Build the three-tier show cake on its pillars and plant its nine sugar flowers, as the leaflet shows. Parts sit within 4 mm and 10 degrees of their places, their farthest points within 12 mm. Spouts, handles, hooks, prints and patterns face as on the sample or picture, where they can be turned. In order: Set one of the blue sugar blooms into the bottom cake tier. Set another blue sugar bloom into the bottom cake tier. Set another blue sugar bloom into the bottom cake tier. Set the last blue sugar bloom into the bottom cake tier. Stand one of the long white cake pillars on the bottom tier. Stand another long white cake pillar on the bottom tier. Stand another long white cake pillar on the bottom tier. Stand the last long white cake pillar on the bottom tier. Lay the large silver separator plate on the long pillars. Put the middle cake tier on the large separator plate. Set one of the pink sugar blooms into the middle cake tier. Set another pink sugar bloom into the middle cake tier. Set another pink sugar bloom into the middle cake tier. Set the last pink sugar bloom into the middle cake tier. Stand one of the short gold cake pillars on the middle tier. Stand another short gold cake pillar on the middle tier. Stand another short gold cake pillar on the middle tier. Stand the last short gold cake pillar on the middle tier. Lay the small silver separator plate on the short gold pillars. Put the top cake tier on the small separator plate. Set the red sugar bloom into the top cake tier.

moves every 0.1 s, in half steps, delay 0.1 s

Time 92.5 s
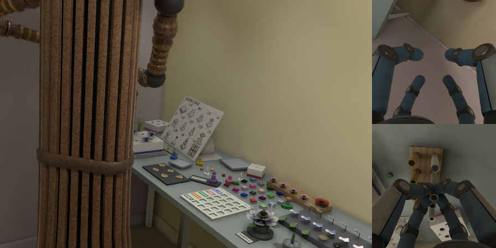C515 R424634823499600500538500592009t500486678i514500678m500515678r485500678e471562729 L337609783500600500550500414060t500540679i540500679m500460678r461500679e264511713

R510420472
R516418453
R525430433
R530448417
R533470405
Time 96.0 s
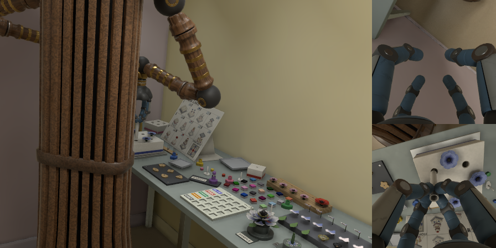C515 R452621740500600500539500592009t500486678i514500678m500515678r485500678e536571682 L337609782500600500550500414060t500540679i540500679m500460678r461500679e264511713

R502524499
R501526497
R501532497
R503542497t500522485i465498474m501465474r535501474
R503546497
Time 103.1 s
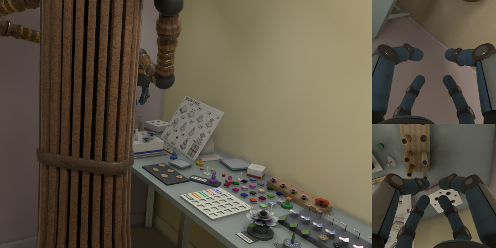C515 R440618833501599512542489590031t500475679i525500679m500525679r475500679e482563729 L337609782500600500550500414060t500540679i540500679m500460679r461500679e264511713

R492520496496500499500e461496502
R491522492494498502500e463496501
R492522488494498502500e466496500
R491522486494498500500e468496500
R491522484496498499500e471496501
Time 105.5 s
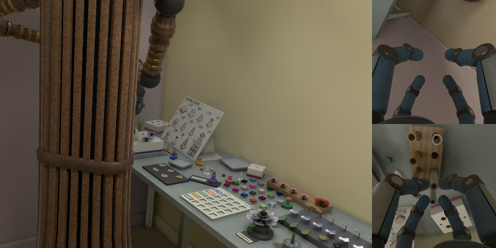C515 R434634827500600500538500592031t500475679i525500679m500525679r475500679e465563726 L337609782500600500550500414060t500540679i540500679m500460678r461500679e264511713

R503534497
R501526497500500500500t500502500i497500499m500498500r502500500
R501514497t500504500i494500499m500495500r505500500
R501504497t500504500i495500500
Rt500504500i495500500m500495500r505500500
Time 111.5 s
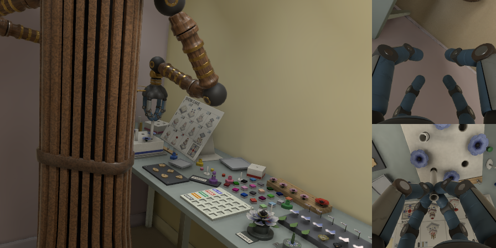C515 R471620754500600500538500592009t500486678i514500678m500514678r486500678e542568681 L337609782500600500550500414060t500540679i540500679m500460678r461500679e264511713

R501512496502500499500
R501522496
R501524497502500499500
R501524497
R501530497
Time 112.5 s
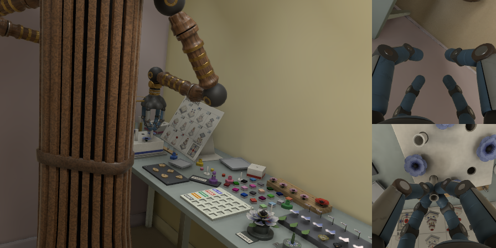C515 R470635754501600501538499592008t500486677i514500678m500514678r486500678e542568678 L337609782500600500550500414060t500540679i540500679m500460679r461500679e264511713

R501530497
R503526497
R503526497
hold
hold
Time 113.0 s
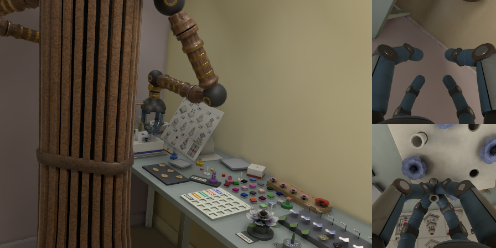C515 R470638754501600502538498592008t500486677i514500678m500514678r486500678e542568678 L336609782500600500550500414060t500540679i540500679m500460678r461500679e264511713

R501512497t500512493i481500489m500481489r519500489
R501502497t500501500i499500500m500499500r501500500
R501500497t500499500i501500500m500501500r499500500
Rt500499499i501500499m500501499r499500499
Rt500499499i501500499m500501499r499500499
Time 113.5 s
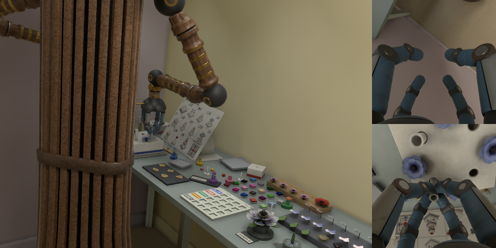C515 R471637754501600501538499592012t500484678i516500679m500516679r484500679e542569678 L337609783500600500550500414060t500540679i540500679m500460678r461500679e264511713

R501502496t500498499i502500499m500502499r498500499
Rt500493500i507500500m500507500r494500500
Rt500493501i508500500m500508500r492500500
Rt500496501i506500501m500506501r495500501
Rt500499501i502500501m500502501
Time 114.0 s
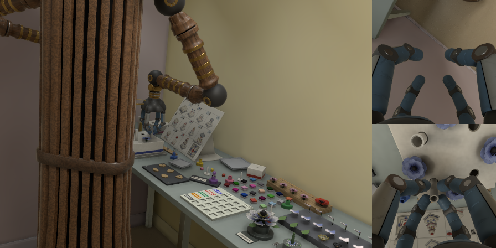C515 R470638754501600501538499592026t500477678i522500678m500523678r478500678e542568678 L337609782500600500550500414060t500540679i540500679m500460678r461500679e264511713

hold
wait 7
R501470497
R499442503t500498500i502500500m500502500r498500500
R493446523
R484466549
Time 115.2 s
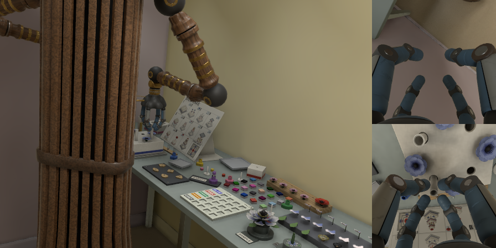C515 R470631754501600501538499592027t500477678i523500679m500524679r476500679e542568679 L337609782500600500550500414060t500540679i540500679m500460678r461500679e264511713

R476484569
R473494578e439518558
R474498582
R475502579
R476504581e478478583
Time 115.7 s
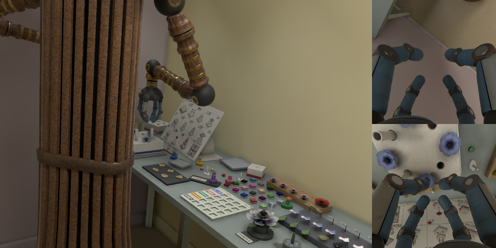C515 R464627773501600500538500592031t500475678i525500679m500525679r475500679e529571694 L336609783500600500550500414060t500540679i540500679m500460678r461500679e264511713

R473504586503500501500e486464595
R471506593e479460597
R470506598e469460592
R472504589e467462580
R483502552
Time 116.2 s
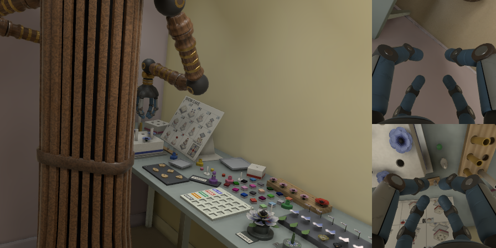C515 R456628798501600499539501592031t500475678i525500679m500525679r475500679e522563719 L337609783500600500550500414060t500540679i540500679m500460679r461500679e264511713

R496498514
hold
hold
hold
hold
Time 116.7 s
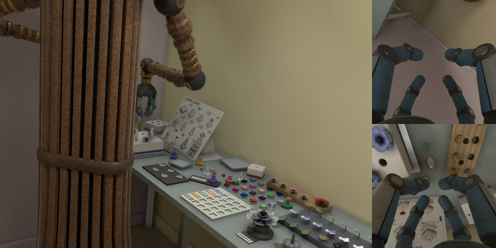C515 R453628805500600500538500592031t500475678i525500679m500525679r475500679e520560724 L337609782500600500550500414060t500540679i540500679m500460678r461500679e264511713

R503502501
hold
hold
hold
hold
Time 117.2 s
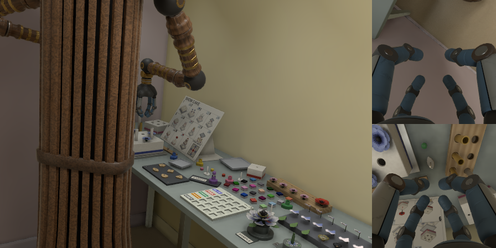C515 R453629806500600500538500592031t500475678i525500679m500525679r475500679e520560724 L337609783500600500550500414060t500540679i540500679m500460678r461500679e264511713

R502498499
R500496506
R498490513503500501500e489496510
R498486520504500501500e486500509
R497484524506500500500e483500512
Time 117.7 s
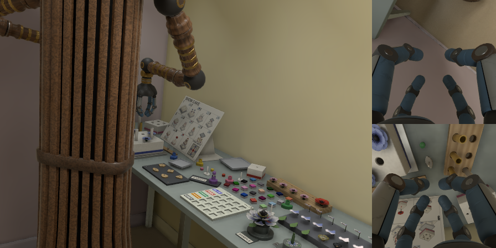C515 R453628807500600501539499592031t500475678i525500679m500525679r475500679e519559725 L337609782500600500550500414060t500540679i540500679m500460678r461500679e264511713

R498480532506500500500e479498513
R495476537506500500500e473496515
R494474540509502501500e471498515
R494474542509502501500e471498514
R495474544509500501500e467498515
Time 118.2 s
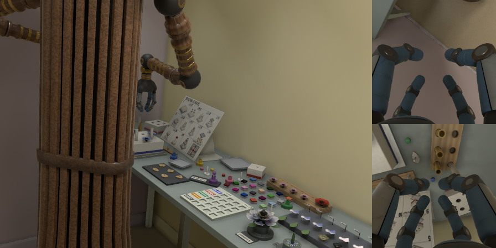C515 R451623817500600506539494592031t500475678i525500679m500525679r475500679e513559728 L337609782500600500550500414060t500540679i540500679m500460678r461500679e264511713

R493472544508500499500e463498516
R495474544508502499500e461500515
R494474542508502499500e460498513
R495478537508500499500e457498512
R496482533506500500500e457500510
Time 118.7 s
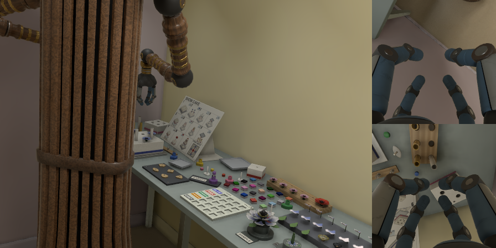C515 R450616831499599513540489591031t500475678i525500679m500525679r475500679e503559732 L337609782500600500550500414060t500540679i540500679m500460678r461500679e264511713

R499486530504502501500e454500508
R498490526e454500506
R497496518e453500505
R497502511e455500504
R498508507500502500500e456500501
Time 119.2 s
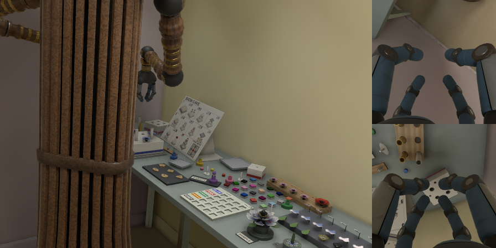C515 R448613839499599515541487590031t500475678i525500679m500525679r475500679e491560733 L337609782500600500550500414060t500540679i540500679m500460679r461500679e264511713

R499514503497502499500e456500501
R497516499497500499500e456500501
R498520492496500499500e460500498
R498524486494500500500e461500498
R497528484493498498500e463500497
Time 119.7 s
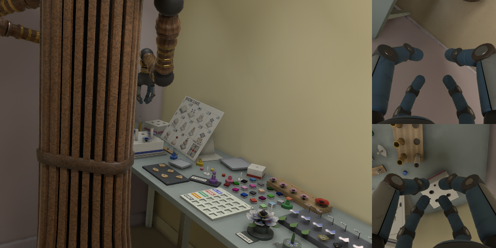C515 R447617840499599512541490590031t500475678i525500679m500525679r475500679e480561732 L337609782500600500550500414060t500540679i540500679m500460678r461500679e264511713

R496528482493498498500e468498498
R496526480493500498500e470498497
R495526478494498500500e473498496
R495524478494498500500e476498497
R498520482496500499500e479498498
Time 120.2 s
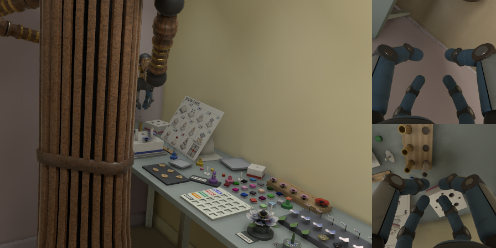C515 R446626835499600505540496592031t500475678i525500679m500525679r475500679e472562730 L337609782500600500550500414060t500540679i540500679m500460678r461500679e264511713

R498518482496498499500e483498499
R499516484496498499500e485496500
R500512487497500499500e489496504
R499506492e493496504
R502502493e496496506
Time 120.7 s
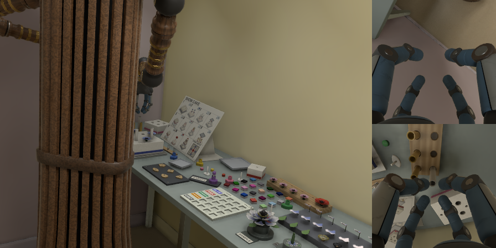C515 R445631831500600500539500592031t500475678i525500679m500525679r475500679e467562728 L337609782500600500550500414060t500540679i540500679m500460678r461500679e264511713

hold
hold
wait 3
R501496496
R501494496
hold
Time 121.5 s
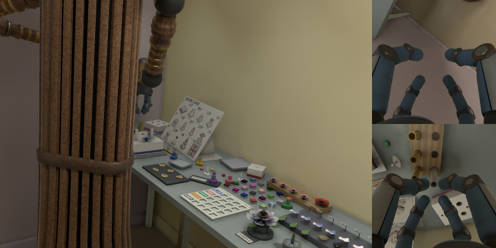C515 R445631831500600500539500592031t500475678i525500679m500525679r475500679e467563728 L337609782500600500550500414060t500540679i540500679m500460679r461500679e264511713

hold
hold
R501510497
R501524497
R501534497498500501500
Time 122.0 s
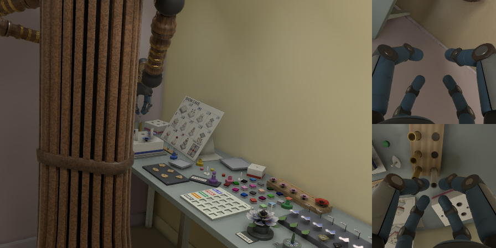C515 R445633831500600500539500592031t500475678i525500679m500525679r475500679e467563728 L337609782500600500550500414060t500540679i540500679m500460678r461500679e264511713

R501540497
R501536497
R501526497t500502500i498500500m500497500r503500500
R501512497t500504500i495500500m500495500r505500500
R503504497m500495500
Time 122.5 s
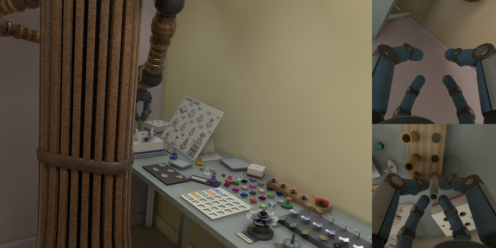C515 R445642831500600499539501592029t500476678i524500679m500524679r476500679e467562729 L337609783500600500550500414060t500540679i540500679m500460678r461500679e264511713

Rt500504500i495500500m500494500r505500500
Rt500504500i495500500m500494500r505500500
Rt500504501i495500500m500494500r505500500
Rt500504501i495500500m500494500r506500500
Rt500505500i495500500m500494500r506500500
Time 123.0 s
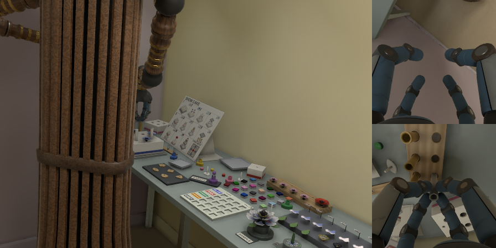C515 R445643831500600499539501592014t500482679i517500679m500516679r483500679e467562729 L337609782500600500550500414060t500540679i540500679m500460678r461500679e264511713

R501496497t500501499i499500499m500498499r502500499
R501490496t500510494i485500491m500484490r514500491e498486507 L501488497e501492504
R501476496t500519488i472500481m500471480r527500481e498470507 L501474497e501476504
R501458497t500526483i464500473m500464472r536500473e498456507 L501458497e501462504
R501448497i465501474r534500474e498452507 L503448497e501458502
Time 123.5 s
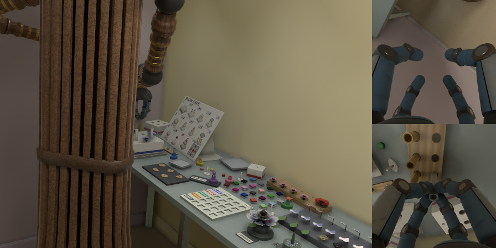C515 R445639831500600500539500592009t500484679i515499678m500513679r486500678e467560729 L336605783500600500550500414060t500540679i540500679m500460678r461500679e264508713

R503448497e498452507 L503448497e501458502
R503452497e498452507 L501454497e501458504
R501458497e499452509 L501458497e501458504
R501460497e499452509 L501460497e501460504
R501468497e497452509 L503468497e503464503
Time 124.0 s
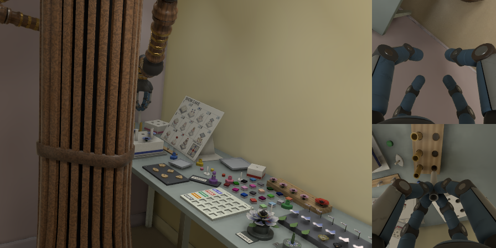C515 R445626831500600500539500592009t500485678i515500678m500513678r486500678e467548728 L337592782500600500550500414060t500540679i540500679m500460678r461500679e264496713

R501482497e497464509 L503482497e503478503
hold
hold
hold
L501496497
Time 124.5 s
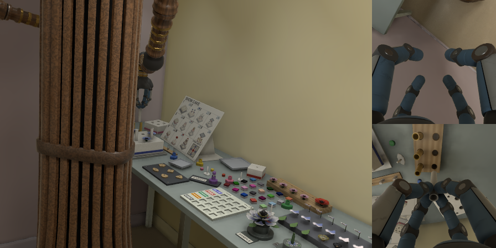C515 R445623831500600499539501592009t500485678i515500678m500513678r486500678e467542729 L337589783500600500550500414060t500540679i540500679m500460678r461500679e264491713

hold
R501486491
R501472483
R499466458
R495466426
R494472403
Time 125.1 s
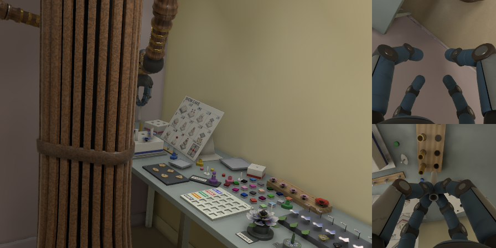C515 R445618827500600500539500592009t500485678i515500678m500513678r486500678e468546724 L337589783500600500550500414060t500540679i540500679m500460679r461500679e264491713

R494480395
R492490391
R492496391
R493498393
R493500393
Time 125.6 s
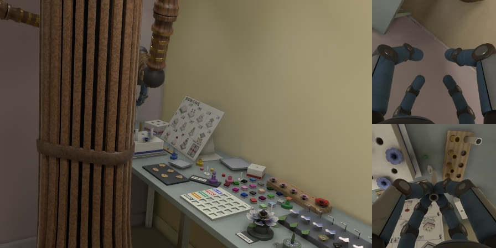C515 R442613799500600501539499592009t500485678i515500678m500513678r486500678e472559699 L337589782500600500550500414060t500540679i540500679m500460678r461500679e264491713

R493504393
R492508391
R493514393
R495522401
R495528426t500525483m500466474r533499476
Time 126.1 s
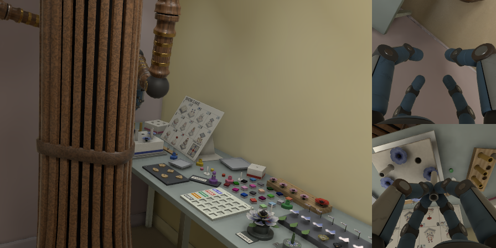C515 R440614770500600501539500592009t500485678i515500678m500513678r486500678e479565675 L337589782500600500550500414060t500540679i540500679m500460678r461500679e264491713

R497528459
R501520483
hold
hold
hold
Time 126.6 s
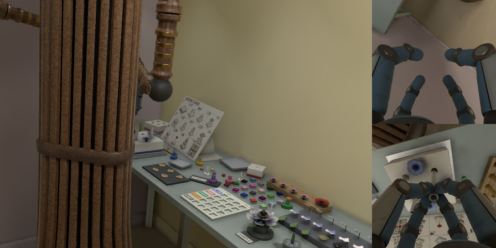C515 R439620759500600500539500592009t500485678i515500678m500513678r486500678e482566665 L337589783500600500550500414060t500540679i540500679m500460678r461500679e264491713

R501510497
R501522497
R501524497
R502522499
R502530499
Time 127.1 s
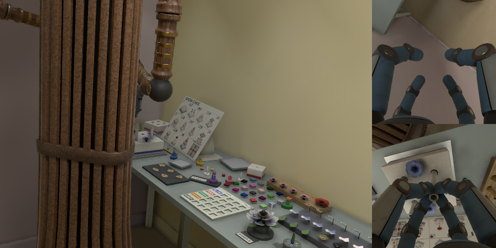C515 R439624759500600499539501592009t500485678i515500678m500513678r486500678e482566665 L337589782500600500550500414060t500540679i540500679m500460678r461500679e264491713

R501538497
R501544496
R503546495
R503542497
R503538497
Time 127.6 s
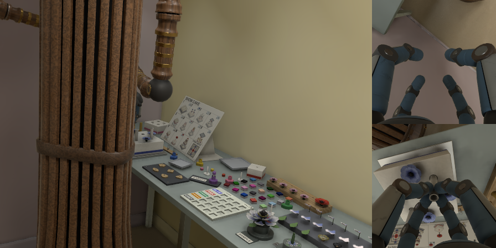C515 R439633759500600499539501592008t500485678i514500678m500513678r486500678e482566665 L337589782500600500550500414060t500540679i540500679m500460679r461500679e264491713

R503532495
R503524495
R503522495t500524484m500465474r534500475
hold
hold
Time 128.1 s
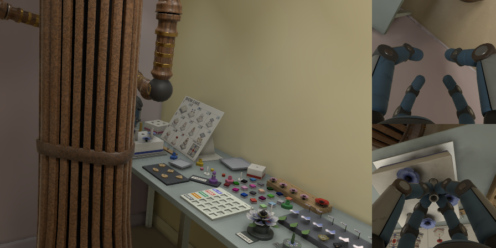C515 R439638760500600500539500592008t500485678i514500678m500513678r486500678e482566665 L337589782500600500550500414060t500540679i540500679m500460678r461500679e264491713

R503510495t500518488i473500482m500473481r527500482
R503500495t500506497i490500495m500490495r510500495
R503500495t500499500i501500500m500501500r499500500
R503500495t500499500r499500500
Rt500499499i501500499m500501499r499500499
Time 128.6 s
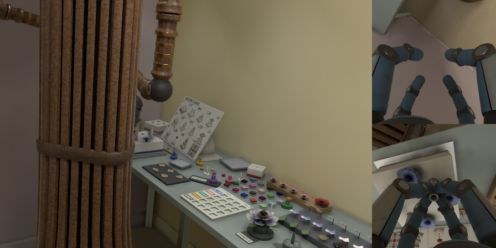C515 R439637760500600499539501592011t500484679i515500678m500514679r485500678e482566665 L337589783500600500550500414060t500540679i540500679m500460678r461500679e264491713

Rt500498499i501500499m500502499r498500499
Rt500495500i505500500m500507500r494500500
Rt500494500i507500500m500508500r492500500
Rt500496501i506500501r494500501
Ri503500501r497500501
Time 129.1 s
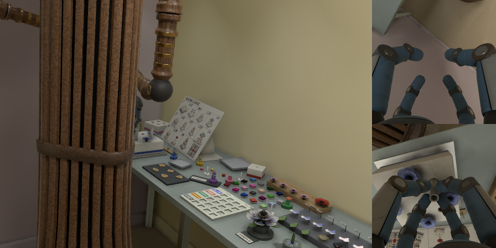C515 R439638759500600499539501592022t500479678i520500678m500520678r480500678e483566665 L337589782500600500550500414060t500540679i540500679m500460678r461500679e264491713

Rm500501501
hold
hold
R501468497
R499440503t500498500i502500500m500502500r498500500
R490446522
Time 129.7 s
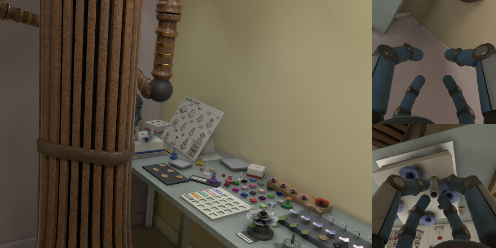C515 R439633759500600500539500592027t500477679i523500679m500524679r476500679e483566664 L337589782500600500550500414060t500540679i540500679m500460678r461500679e264491713

R481468546
R472484570
R464494585
R462498590
R464500589
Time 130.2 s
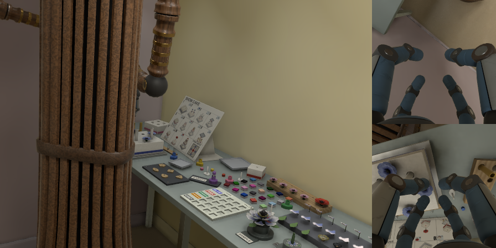C515 R431627777500600499539501592031t500475679i525500679m500526679r475500679e476564680 L337589783500600500550500414060t500540679i540500679m500460679r461500679e264491713

R463504588
R463504588
R463506588
R464506589
R465506587504498501500
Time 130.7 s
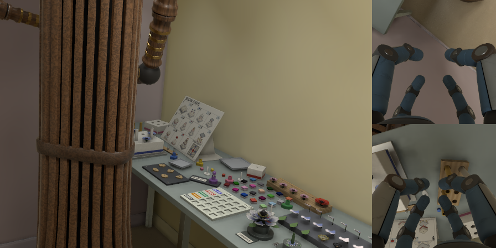C515 R420629802500600498539501592031t500475679i525500679m500526679r475500679e465555706 L337589782500600500550500414060t500540679i540500679m500460678r461500679e264491713

R469506579
R477504558503500501500
R486500534
R495500512
hold
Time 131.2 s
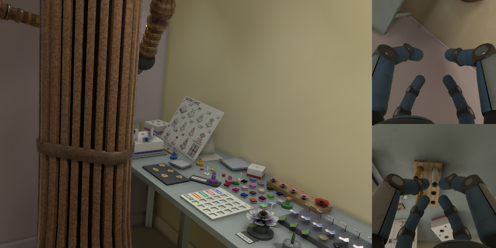C515 R413631819500600499539501592031t500475679i525500679m500526679r475500679e457542725 L336589783500600500550500414060t500540679i540500679m500460678r461500679e264491713

hold
hold
R502510499
R502522499
R501534497
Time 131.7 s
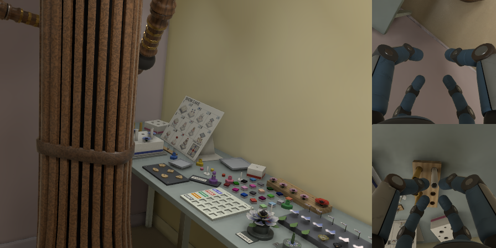C515 R413633819500600500539500592031t500475679i525500679m500526679r475500679e457542726 L337589782500600500550500414060t500540679i540500679m500460678r461500679e264491713

R501540497
R501536497
R501524497t500503500i497500500m500496500r503500500
R503512495t500505500i495500500m500494500r505500500
R503504495t500505500r505500500
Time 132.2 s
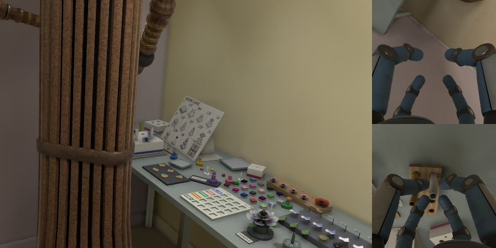C515 R413642820500600500539500592028t500476679i524500679m500524679r475500679e455538729 L337589783500600500550500414060t500540679i540500679m500460679r461500679e264491713

Rt500505500i494500500m500494500r505500500
Rt500505500i494500500m500494500r505500500
Rt500505500i494500500m500494500r505500500
Rt500505500i494500500m500493500r506500500
R503494497t500501500i494500500m500498499r506500500
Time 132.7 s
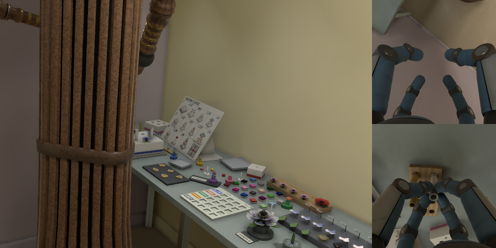C515 R413642820500600500538500592013t500484679i516500680m500517680r482500679e455539729 L337589782500600500550500414060t500540679i540500679m500460678r461500679e264491713

R503470497t500505497i492500496m500491495r507500496
R503444495t500515491i479500486m500477485r521500486
R504430492t500524484i467501474m500466475r533500475
R510428486t500526482i464501472m499463472r536500473
R525424473t500525483i465501473m499464473r535500474
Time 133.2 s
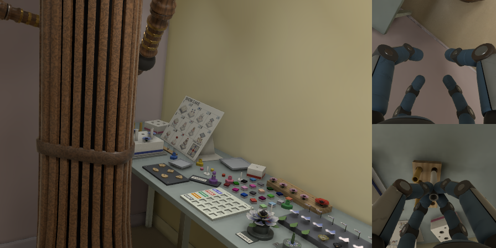C515 R414630819500600500538500592009t500486678i514499678m501514679r485500678e457542725 L337589782500600500550500414060t500540679i540500679m500460678r461500679e264491713

R541426457
R554442441
R564458431r534499474
R568474425
R570486425
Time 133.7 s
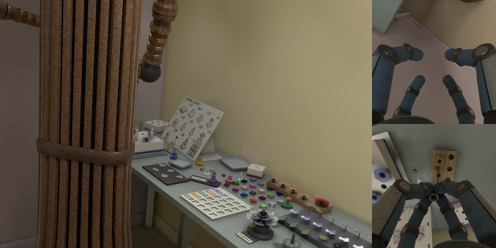C515 R427614805499600501538499592009t500486678i514500678m501514679r485500678e466554710 L337589782500600500550500414060t500540679i540500679m500460679r461500679e264491713

R572496424
R572500424
R570504423
R572510422
R568518425
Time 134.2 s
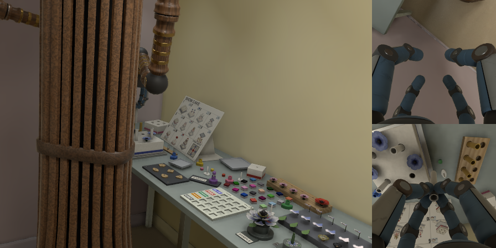C515 R446614785499600501538500592009t500486678i514500678m501514679r485500678e476563688 L337589782500600500550500414060t500540679i540500679m500460678r461500679e264491713

R561524434
R540528456
R520526479
R508516493
R503504497
